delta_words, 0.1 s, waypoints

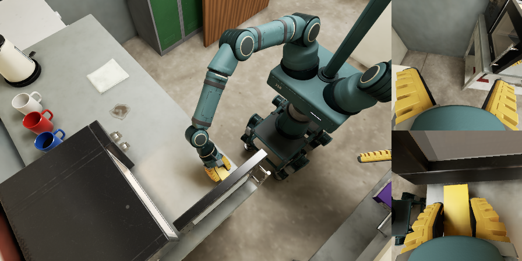R 54 905 249, 45 76 -46, -71 0 -71, 38. L 469 656 157, -63 57 -53, -64 0 77, 87. Camera 950, -5 90 43, 100 5 0

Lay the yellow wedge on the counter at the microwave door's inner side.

R right 8 down 20 near 10 tipaway 0 close 9 L right 0 cw 1 open 1
